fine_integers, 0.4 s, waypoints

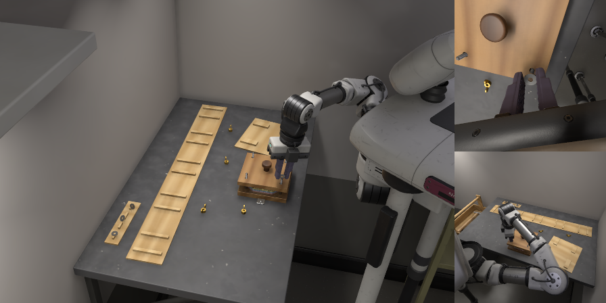R 485 110 91, 6 10 -99, -49 -86 -12, 17. Base. Camera -222 960 987, 60 -53 -60, -66 -75 1
48472,11010,9114,-29277,7791,-560,1708,0,0,0

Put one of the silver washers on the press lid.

48476,10984,7652,-29273,7797,-583,1347,0,1,0
